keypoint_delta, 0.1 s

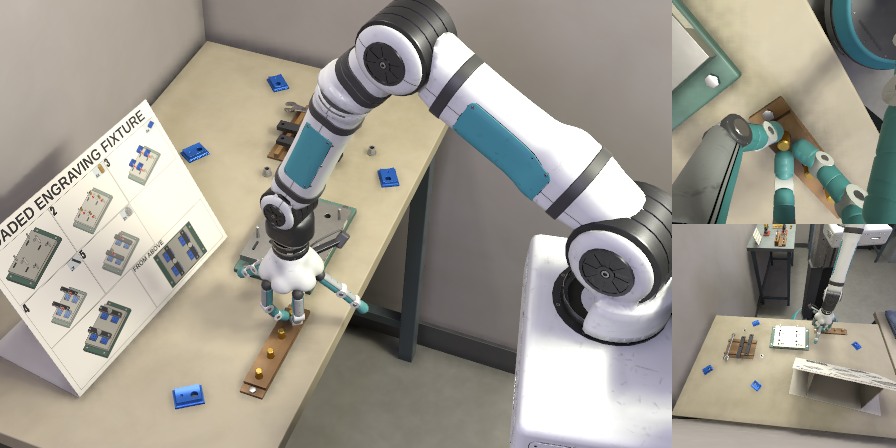R -62 1331 1155, 0 100 0, -37 0 -93, 15, tips 0 -15 146, 113 -36 129, 9 12 146, -9 13 146, -110 -36 131. Base. Camera 1364, 1 70 72, 100 -1 0

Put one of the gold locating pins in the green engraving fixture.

R499503499498501495502501506t500504499i500499500m498497500r502497501l498500498
